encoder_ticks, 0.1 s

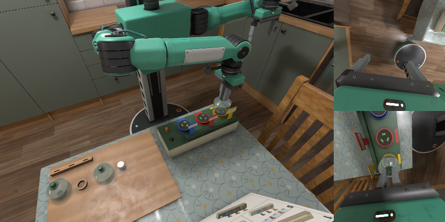R joints 106 3 -99 90 -74 82 -5, 515 112 170, 0 0 -100, -100 2 0, 14. L joints 96 91 -62 129 112 -116 43, 338 442 285, 0 1 -100, 0 -100 -1, 110. Torso joints 519. Camera 913 -303 635, -66 26 -71, 42 91 -6
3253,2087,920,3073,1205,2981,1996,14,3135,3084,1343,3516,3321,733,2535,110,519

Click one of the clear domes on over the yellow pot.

3244,2087,913,3077,1196,2971,2000,0,3135,3085,1343,3516,3321,733,2534,110,519
